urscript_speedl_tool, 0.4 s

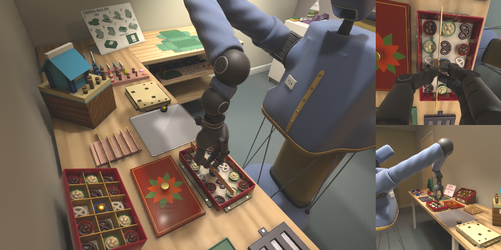R 106 591 495, 7 100 3, 85 -7 51, 0, tips 0 -10 175, 15 9 177, -15 9 177. Base. Camera 674, 3 65 76, 100 -5 0

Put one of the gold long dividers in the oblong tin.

speedl(in_tool([0.001, -0.001, 0.014, 0.02, 0.04, 0.03]), a=5)
rq_move(255)
set_thumb([0.000, 0.000, 0.000])
set_index([0.000, 0.000, 0.000])
set_middle([0.000, -0.003, -0.002])
set_base([0.000, 0.000, 0.000])
